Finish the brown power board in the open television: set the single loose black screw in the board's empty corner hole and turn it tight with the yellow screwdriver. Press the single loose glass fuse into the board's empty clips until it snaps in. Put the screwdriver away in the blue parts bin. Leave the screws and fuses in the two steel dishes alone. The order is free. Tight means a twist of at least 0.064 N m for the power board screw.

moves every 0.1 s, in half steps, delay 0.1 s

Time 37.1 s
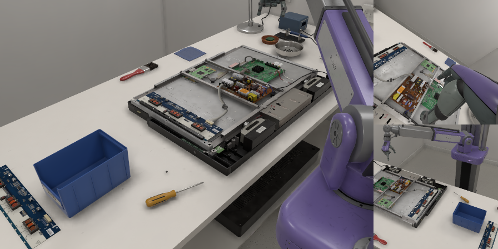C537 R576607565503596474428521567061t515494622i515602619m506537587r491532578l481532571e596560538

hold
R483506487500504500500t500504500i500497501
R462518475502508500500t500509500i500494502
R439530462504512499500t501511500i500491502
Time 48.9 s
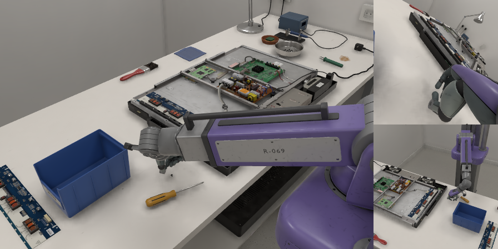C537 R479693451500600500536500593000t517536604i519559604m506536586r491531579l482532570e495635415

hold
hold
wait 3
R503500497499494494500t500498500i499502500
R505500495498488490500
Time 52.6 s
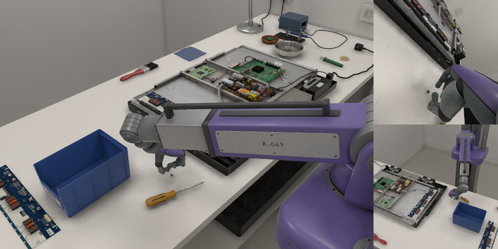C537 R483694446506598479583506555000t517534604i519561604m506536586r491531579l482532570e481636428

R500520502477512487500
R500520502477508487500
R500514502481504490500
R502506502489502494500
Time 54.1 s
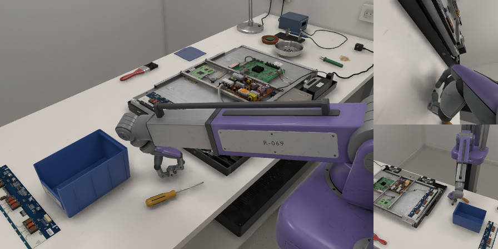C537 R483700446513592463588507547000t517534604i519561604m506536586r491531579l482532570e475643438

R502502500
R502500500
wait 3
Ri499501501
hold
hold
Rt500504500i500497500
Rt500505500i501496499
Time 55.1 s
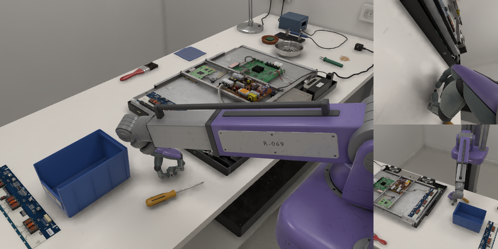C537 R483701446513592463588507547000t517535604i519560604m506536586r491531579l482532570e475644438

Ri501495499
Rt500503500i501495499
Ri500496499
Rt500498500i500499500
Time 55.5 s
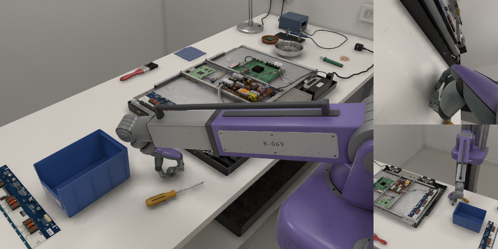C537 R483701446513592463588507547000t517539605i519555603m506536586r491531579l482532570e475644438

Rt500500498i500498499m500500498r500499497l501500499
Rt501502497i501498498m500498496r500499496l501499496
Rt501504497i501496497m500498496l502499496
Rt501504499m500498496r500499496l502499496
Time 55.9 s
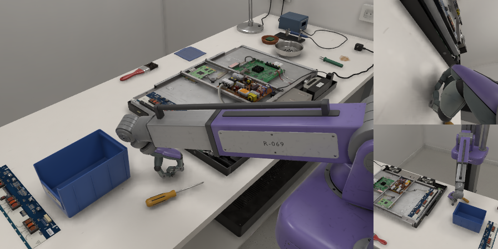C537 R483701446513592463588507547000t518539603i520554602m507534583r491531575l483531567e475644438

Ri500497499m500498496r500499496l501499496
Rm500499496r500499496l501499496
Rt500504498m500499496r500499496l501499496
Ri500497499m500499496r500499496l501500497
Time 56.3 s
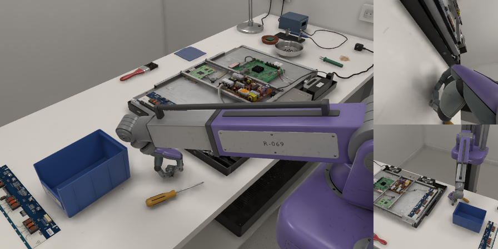C537 R483701446513592463588507547000t518539604i520553602m507533579r492529572l483530562e475644438

Rt500505497m500499496r500499496
Rm500499496r500499496l500501499
hold
hold
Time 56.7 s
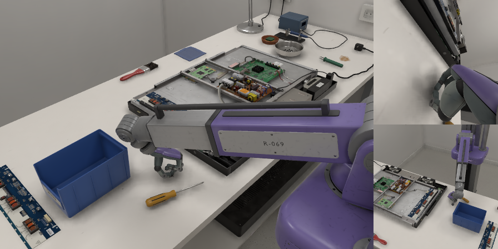C537 R483701446513592463588507547000t518539604i520552602m507532574r492528568l483531559e475644438

R502496502m500501498r500500497l501500500
R502492502
R500488502
R500486502
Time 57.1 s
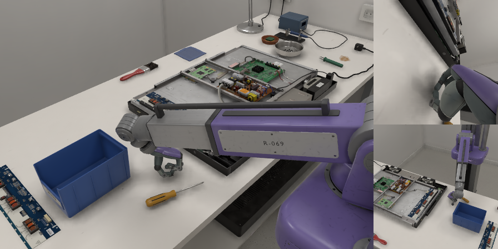C537 R483699447513592463588507547000t518539604i520552602m507533572r492528567l484531559e475643438

R501482504t500506496i500499500r500501498
R503484503
R502490502
hold
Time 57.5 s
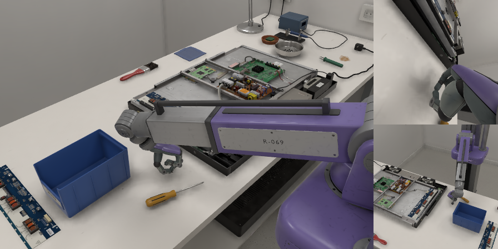C537 R483697447513592463588507547000t517539604i520552602m507533572r492529567l484531559e475640438

hold
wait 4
R508486507
R515472513
R523458520
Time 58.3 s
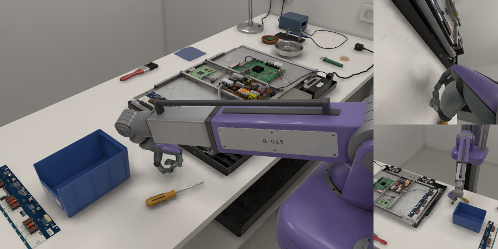C537 R484695448513592463588507547000t517539604i520552602m507533572r492529567l484531559e476638439

R525448523
R530444526
R530448526502496498500
R522466518500484492500
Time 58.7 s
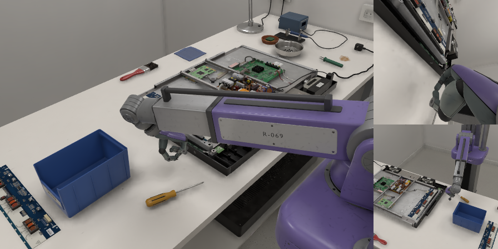C537 R489684453513592463588507548000t517539604i520552602m507533572r492529567l484531559e482629443

R510482510501472485500
R506490507500468482500
R507490505500466482500
R509492504500466482500
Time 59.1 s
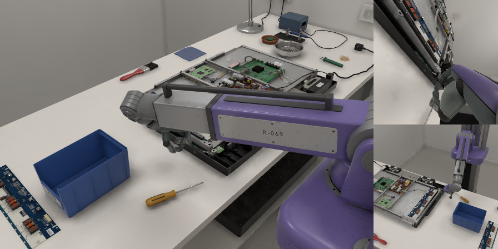C537 R492680456532589468575497566000t517539604i520552602m507533572r492529567l484531559e479629439

R509492506500466482500
R509492506500466482500
R509492504501466484500
R511492504501466484500
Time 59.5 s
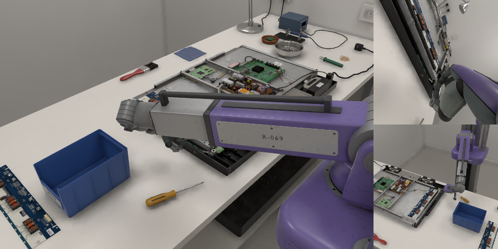C537 R494678457551583479555488583000t517539604i520552602m507533572r492529567l484531559e478632432

R511492506500468482500
R511492506500466482500
R509492504501466484500
R511492504501466484500
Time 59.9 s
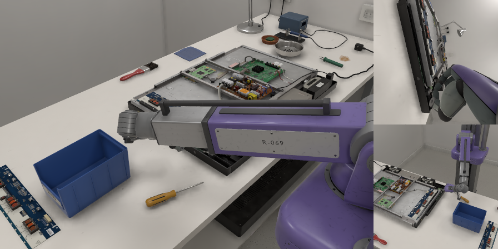C537 R496677459564577491534483593000t517539604i520552602m507533572r492529567l484531559e481635425

R511494504501468484500
R511494504501472484500
R511494504499476488500
R509496502500482492500
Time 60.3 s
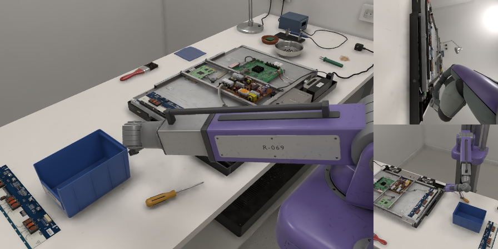C537 R499675460573568508508480598000t517539604i520552602m507533572r492529567l484531559e485637420

R507496503501486494500
hold
hold
hold
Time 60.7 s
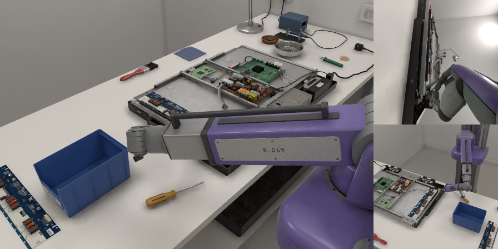C537 R499675461575565512501480598000t517539604i520552602m507533572r492529567l484531559e487637418

hold
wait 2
R494502501497496505500
R486504503492492512500
R478508505490486519500
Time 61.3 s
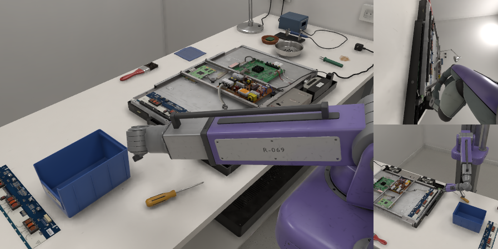C537 R498675461572568513499482598000t517539604i520552602m507533572r492529567l484531559e487636418

R475512505487484523500
R471512506485482526500
R469512507483480526500
R471512506483480526500
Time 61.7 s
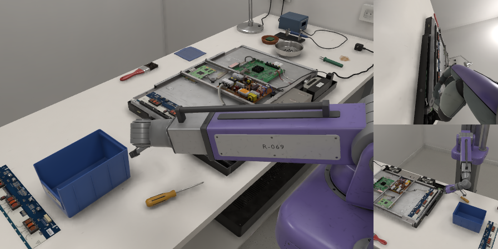C537 R490679462555582513487494599000t517539604i520552602m507533572r492529567l484531559e491632419

R471514508485482528500
R471512508485482528500
R471512506485482526500
R471512506485482526500
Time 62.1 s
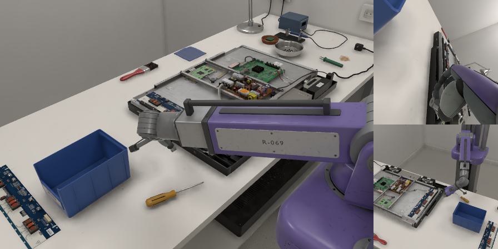C537 R483682463540591510476500597000t517539604i520552602m507533572r492529567l484531559e495629422

R471514508483480528500
R471514508483480528500
R471514508485482526500
R471514508485482526500
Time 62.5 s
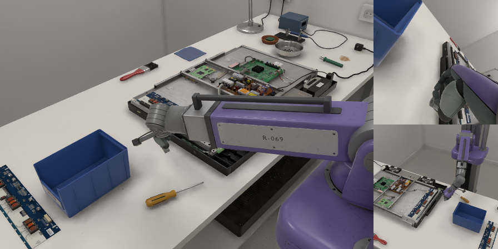C537 R474686465519598502461506592000t517539604i520552602m507533572r492529567l484531559e500628427

R473518508485482526500
R477526507487484523500
R481536506490488519500
R491544504494494511500
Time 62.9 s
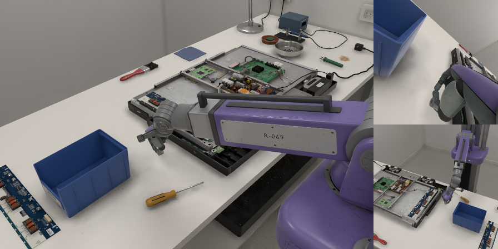C537 R469692466505600495451507587000t517539604i520552602m507533572r492529567l484531559e504633433

R498544502
R502536500
R502526500
R502514500
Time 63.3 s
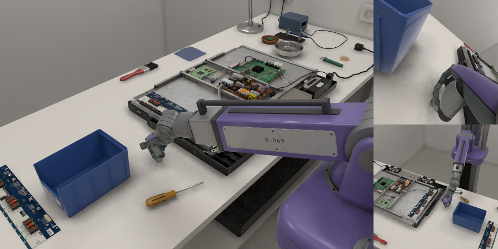C537 R469700466503600494450507586000t517539604i520552602m507533572r492529567l484531559e504639434

hold
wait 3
R502500502
R500502502
R500504500
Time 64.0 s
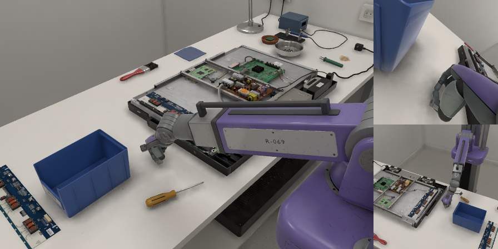C537 R469701466503600494450507586000t517539604i520552602m507533572r492529567l484531559e504640434

hold
R502502500
R502502502500498500500
R502498500500500500500
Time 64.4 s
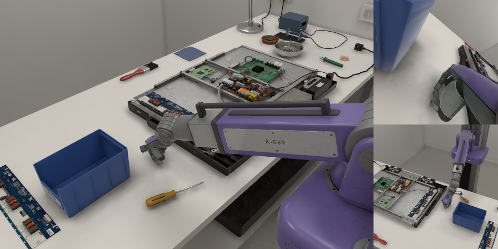C537 R468701466503600494450507586000t517540604i520552601m507533572r492529567l484531559e504641434

hold
hold
hold
hold
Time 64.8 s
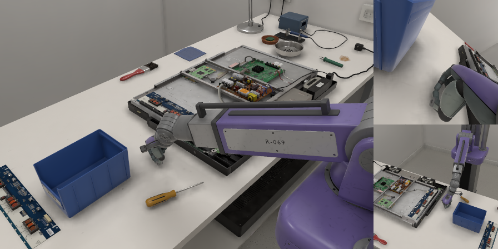C537 R468701466503600494450507586000t517540604i520552602m507533572r492529567l484531559e504641434

hold
R502498502t501505496i500499500
Rt501502499i500499500r500500499
Rt500499500i500501500r500500501l501500500
Rr499500500l500500499
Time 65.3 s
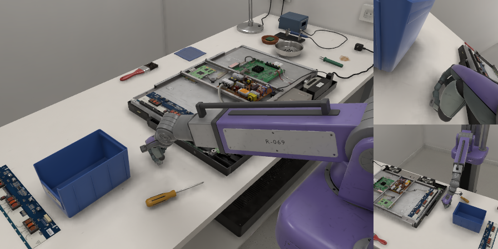C537 R469701466503600494450507586000t517539605i520552602m507533572r492529567l484531559e504641434

Rt500499500r500500499l499500500
Rt500497500i499504501m500501503r500500502l500500502
Rt500497500i499506502m500501507r500500505l500499505
Rm500502506r500500506l500501508
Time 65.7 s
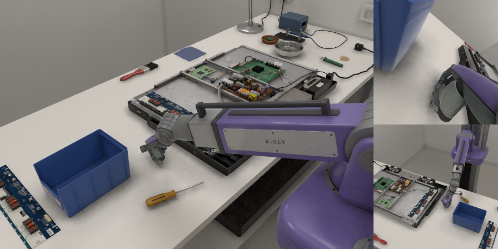C537 R469701466503600494450507586000t517537604i519556603m507534575r492529569l483530560e504641434

Rt500500499m499502509r499500505l499501505
Rr499501503l500501504
Rm500501506r499501503l500501502
Rm500501504l500501502
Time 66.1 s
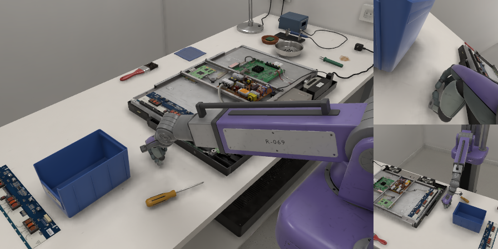C537 R469701466503600494450507586000t517537604i519559604m506535584r491530575l483531566e504641434

Rr500501502l500501502
Rr500501502l500501502
Rl500501502
Rm500500501l500501502
Rl500500502
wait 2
Rt500497501i499503501l500500501
R502498500
Rl500500501
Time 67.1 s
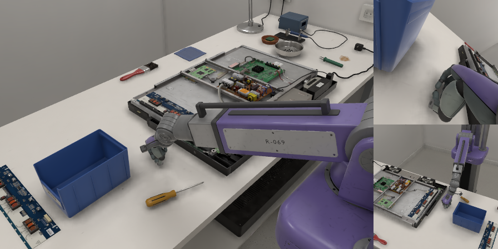C537 R469701466503600494450507586000t517536604i519560604m506536587r491531578l482532570e504641434

hold
R502498500i500501500
R502496500
R502494500
R502492500
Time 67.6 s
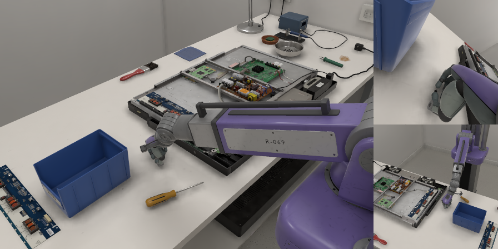C537 R469701466503600494450507586000t517534604i518562605m506536587r491531578l482532570e504640434

R502488502
R500480502
R500480502
R502488502500498500500
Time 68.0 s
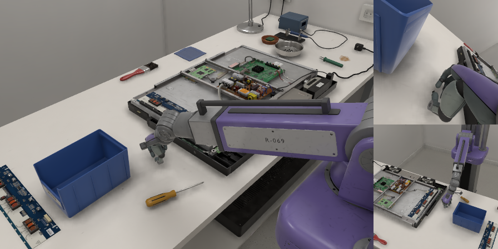C537 R468697466503600494450507586000t517534604i518562605m506536587r491531578l482532570e504638434

hold
hold
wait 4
R500496500500508500500t500502500
R502494500498518502500t500503499i500497499m500500498r500500498l501500500
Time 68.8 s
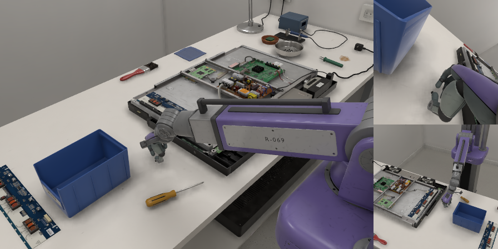C537 R469697466504600494450507586000t517534604i518562605m506536587r491531578l482532570e504637434

R502492500499526504500t500501500i500499500m500501500r500500499l500500501
R502492500497532505500t500500499m500501500
R502492500497536503500t501503498i501497498m500499498r500499497l501500499
R502490500497538503500t500499500i500499500m500500501r500501500l500501501
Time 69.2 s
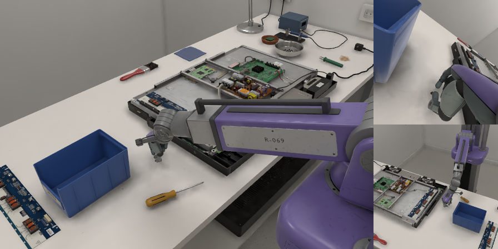C537 R469696466499600492468508595000t517536604i519561604m506537586r491531578l482532570e501636432

R502490500497536505500t500501500i500497499m500499499r500500499l501500499
R502490500497536505500t500499501i500500501m500500502r500500501l500501502
R502490500499536504500m500500501
R504490499498536502500
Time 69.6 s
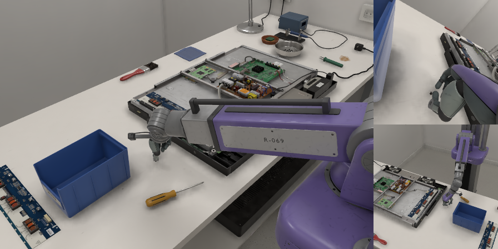C537 R468694465494599490495509599000t518537604i519559604m506536586r491531578l482532570e497635431

R504492499497538503500
R502492500497536505500
R502492500497536505500
R502494500497536503500
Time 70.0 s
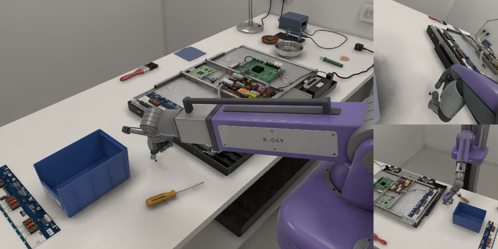C537 R468693465488599491522511597000t518536604i519559604m506536587r491531579l482533571e493633431

R502496500497536503500
R502496500498536502500
R502496500500536502500
R502496498502536502500
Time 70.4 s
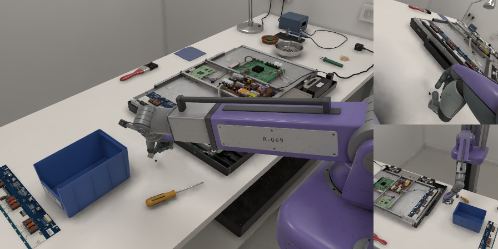C537 R468692465484598493547513587000t518536604i519559604m506536587r491531579l482533571e488633431

R502498498502536502500
R502498500502536502500
R502500500503536503500
R502500500503536503500
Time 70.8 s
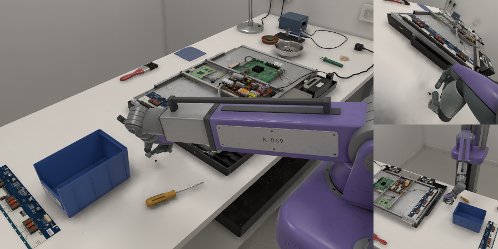C537 R468692465481598501571513570000t518536604i519559604m506536587r491531579l482533571e483633432

R500500500502536502500
R500502500500538502500
R502502498500536502500
R502502500502536502500
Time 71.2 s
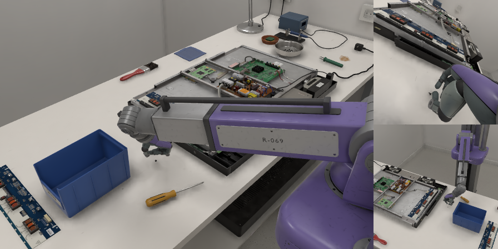C537 R468692465481598507585513551000t518536604i519559604m506536587r491531579l482533571e478634434

R502508500502532502500
R500516500500526502500
R502522500500514500500
R502524500
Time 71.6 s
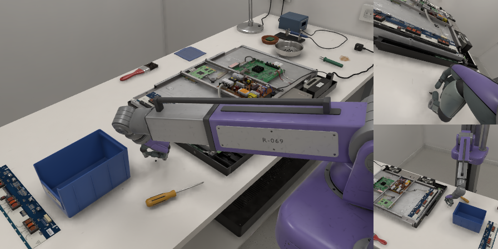C537 R468696465482598513594514531000t518536604i519559604m506536587r491531579l482533571e474637436

R502514500500500500500
R502502502
hold
hold
